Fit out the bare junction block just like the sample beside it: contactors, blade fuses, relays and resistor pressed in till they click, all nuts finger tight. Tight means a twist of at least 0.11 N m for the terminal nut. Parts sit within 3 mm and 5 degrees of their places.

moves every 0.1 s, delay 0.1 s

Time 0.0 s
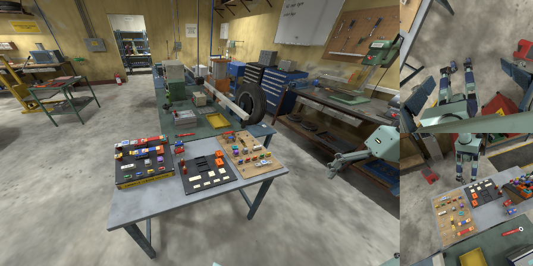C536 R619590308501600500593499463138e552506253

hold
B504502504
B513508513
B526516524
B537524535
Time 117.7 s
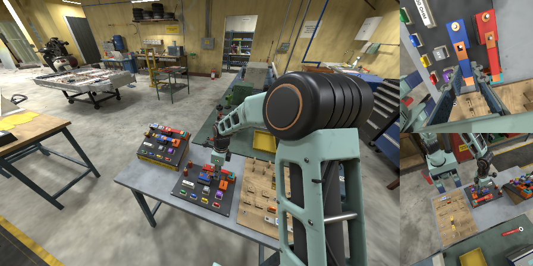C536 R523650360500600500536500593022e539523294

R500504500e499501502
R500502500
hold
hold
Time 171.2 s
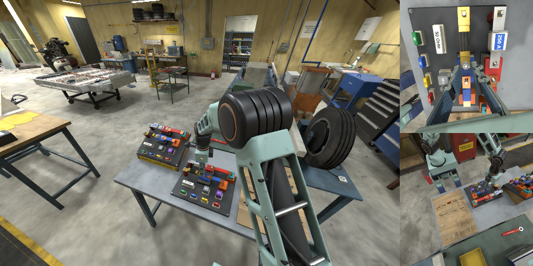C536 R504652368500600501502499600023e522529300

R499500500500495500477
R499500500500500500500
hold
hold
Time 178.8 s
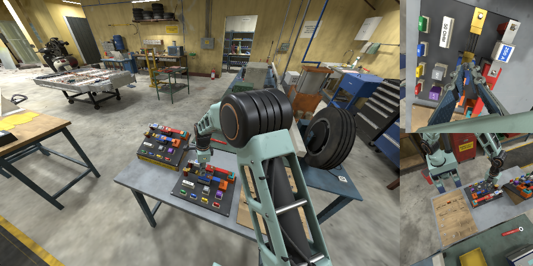C536 R504653368500600500483500599012e523530300

R500500498500545500500
R500500497500554500500
R499500497500555500500
R499500498499555500500
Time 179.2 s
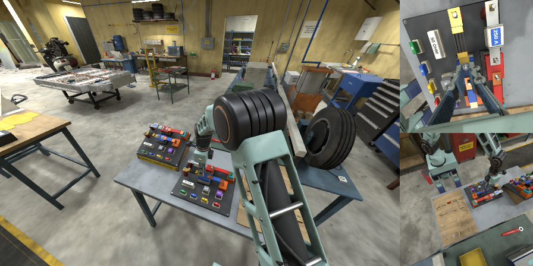C536 R504653367500600501538499592012e519530298

R498500498499556500500e479503494
R498500498500555500500
R497500498500554499500
R497500499499555500500
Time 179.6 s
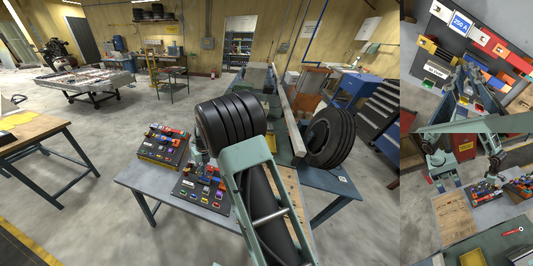C536 R503653366500600501594500534012e511531296

R497500500500551500500
R498500500500533500500
hold
hold
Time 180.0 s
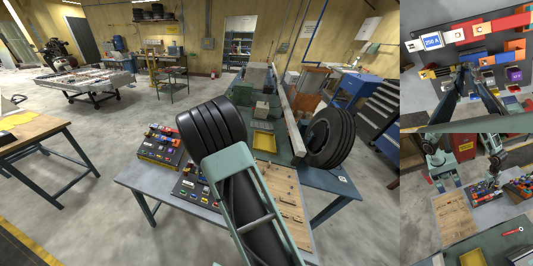C536 R502653366500600500594500466012e505533294

hold
R499500499500500500510
R499500499500500500505
hold
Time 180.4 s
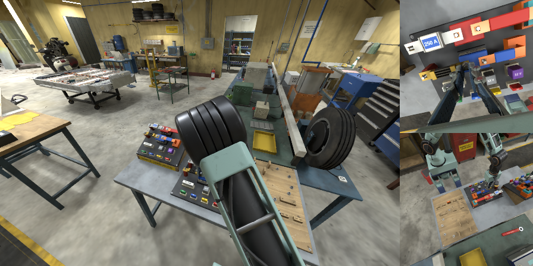C536 R502653366500600500593500464017e504533294

hold
R501497501500487500500
R502493500500465500500e511494500
R503492500500450500506e515493501
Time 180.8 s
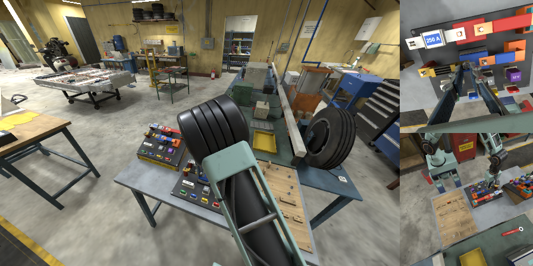C536 R502652366500600500598500479017e505532294

R503496500500445500500e517494503
R503499501500445500500
R503500501500445500500
R502501502500445500500
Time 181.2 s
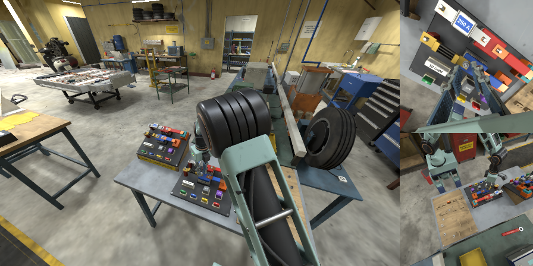C536 R503651366500600501576500565023e514529296

R502503503500444500500
R501505503500445500500
R501506502500446500500e513503508
R500504502500457500500e509503506
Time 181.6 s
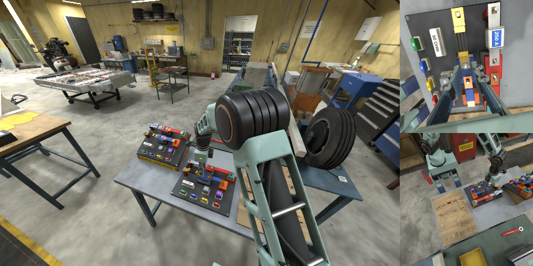C536 R504652367500600501512499599023e520529299

R500502501500480500500
R500500500500495500477
hold
hold
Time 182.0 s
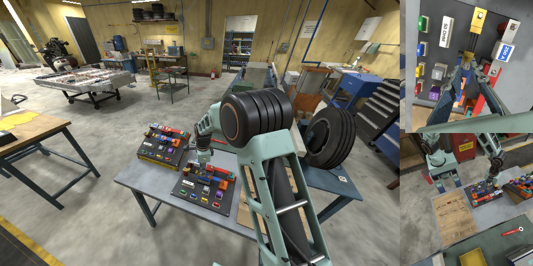C536 R504653368500600501483500599018e523530300

hold
hold
hold
R500500500500512500500
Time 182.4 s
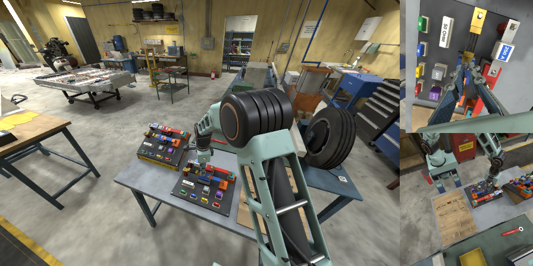C536 R504653368500600501484499599012e523530300

R500500498500535500500
R500500498500550500500
R499500497500554500500
R499500498500555500500e480501493
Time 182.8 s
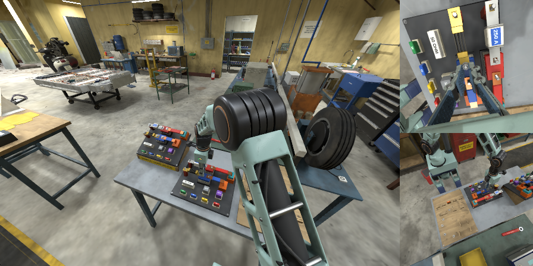C536 R504653367500600500538500593012e519530299

R498500498500555500500
R498500498500556500500
R497500499500555500500
R497500499499555500500
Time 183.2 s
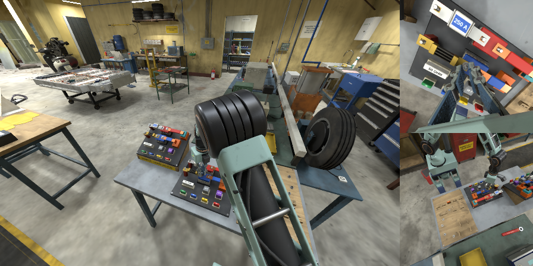C536 R503653366500600501594500534012e511530296

R497500500500555500500
R497500500500543500500
R498500500500521500500
hold
